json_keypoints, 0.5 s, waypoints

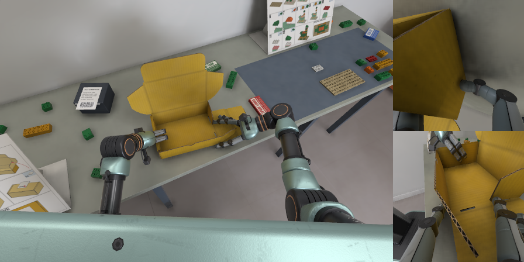R 473 -79 20, -12 87 -48, 99 11 -5, 101, tips 0 -32 156, 12 72 149, -12 102 128. L 474 169 20, 60 -23 -77, -6 94 -33, 8, tips 0 10 125, 12 -16 129, -12 -13 131. Base. Head 2 60. Camera 114 0 683, 50 2 -86, 3 -100 0
{"right": {"points": [487.9, -182.9, 77.3, 412.7, -85.6, 22.8, 533.3, -72.0, 16.4], "thumb": [0.0, -31.6, 156.1], "index": [11.5, 71.6, 149.3], "middle": [-11.5, 102.5, 128.4]}, "left": {"points": [402.2, 196.2, 112.7, 473.2, 182.2, 15.9, 474.9, 155.9, 25.0], "thumb": [0.0, 10.4, 124.6], "index": [11.5, -15.6, 129.0], "middle": [-11.5, -13.5, 131.2]}, "base": [0.0, 0.0, 0.000], "head": [0.034, 1.047]}

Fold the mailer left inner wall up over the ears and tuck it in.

{"right": {"points": [488.7, -182.9, 75.5, 414.1, -85.4, 21.9, 532.5, -72.5, 13.5], "thumb": [0.0, -30.4, 155.7], "index": [11.5, 70.3, 150.1], "middle": [-11.5, 100.7, 130.0]}, "left": {"points": [400.7, 194.5, 87.3, 471.2, 179.0, -9.1, 472.1, 159.9, -3.3], "thumb": [0.0, 6.9, 124.7], "index": [11.5, -9.2, 126.9], "middle": [-11.5, -5.4, 126.7]}, "base": [0.1, 0.0, 0.000]}
